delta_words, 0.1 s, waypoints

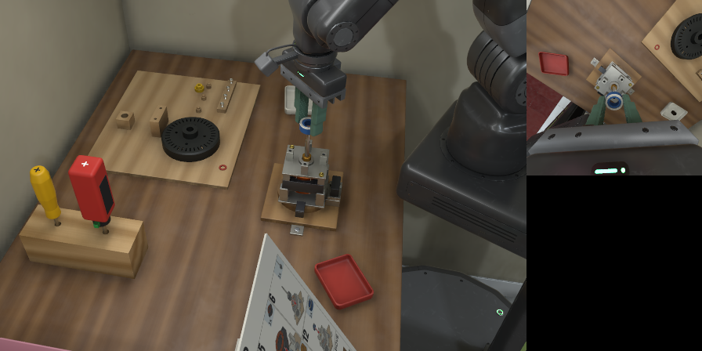R 83 646 788, 0 100 1, -57 -1 82, 31. Camera 1633, 1 70 71, 100 -1 0

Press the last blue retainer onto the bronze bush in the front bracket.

R right 1 down 10 tipaway 0 close 9
